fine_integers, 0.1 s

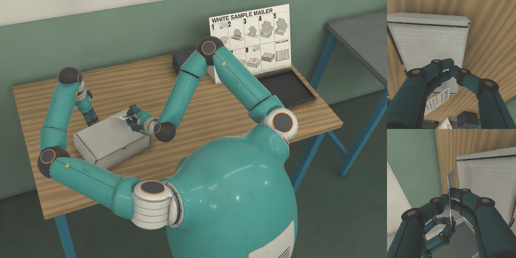R 500 22 967, 88 1 -48, -48 9 -87, 0, tips 0 -10 145, 12 2 146, -12 2 146. L 580 146 950, 0 -21 -98, 100 2 0, 0, tips 0 5 143, 12 -4 146, -12 -6 146. Base. Camera -416 582 2123, 48 -46 -75, -61 -78 10
49970,2239,96725,-14910,16141,-8665,0,0,-995,14517,1152,248,14608,-1152,226,14611,57975,14632,94993,20883,21307,-2228,0,0,451,14344,1152,-433,14644,-1151,-606,14607,0,0,0

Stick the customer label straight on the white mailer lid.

50253,4769,95630,-14788,14946,-9793,0,0,487,13795,1151,-791,14019,-1151,-977,14000,57973,14636,94792,20912,21338,-2207,0,0,352,14418,1151,-408,14641,-1151,-569,14591,7,-15,0
